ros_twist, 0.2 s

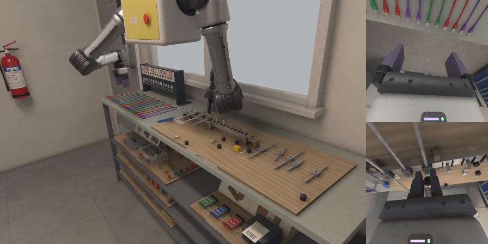R 258 -13 907, -26 0 -97, -2 -100 0, 17. L 39 569 991, 0 0 -100, 0 -100 0, 94. Base. Camera -559 -888 1337, 54 75 -38, 80 -60 -6

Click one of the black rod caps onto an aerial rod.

right_twist: {linear: {x: -0.001, y: -0.001, z: -0.036}, angular: {x: 0.00, y: 0.00, z: 0.00}}
right_gripper: {position: 0.000}
left_twist: {linear: {x: 0.000, y: 0.000, z: 0.000}, angular: {x: 0.00, y: 0.00, z: 0.00}}
left_gripper: {position: 0.094}
cmd_vel: {linear: {x: 0.000, y: 0.000}, angular: {z: 0.00}}
